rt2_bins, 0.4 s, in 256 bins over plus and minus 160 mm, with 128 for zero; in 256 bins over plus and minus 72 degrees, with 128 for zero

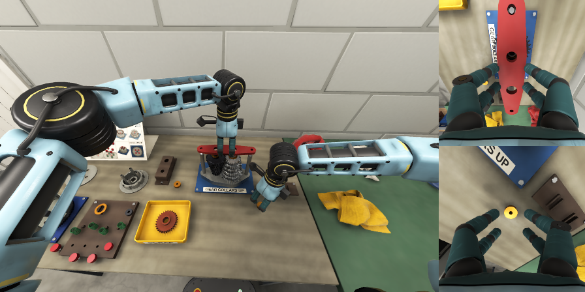R 363 -172 60, 0 0 -100, 60 -80 0, 38, tips 19 -27 131, 19 27 131, -19 28 131, -19 -28 131. L 499 -42 188, 0 -1 -100, 100 -9 0, 37, tips 19 26 130, 19 -27 131, -19 -27 131, -19 27 131. Base. Head -2 45. Camera 136 -5 561, 71 -3 -70, -4 -100 0

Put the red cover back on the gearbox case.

0 128 129 103 128 128 129 196 128 131 128 128 125 128 128 124 128 128 132 128 128 128 122 128 128 128 204 127 128 128 129 128 128 129 129 128 129 128 128 128 128 128 128 128
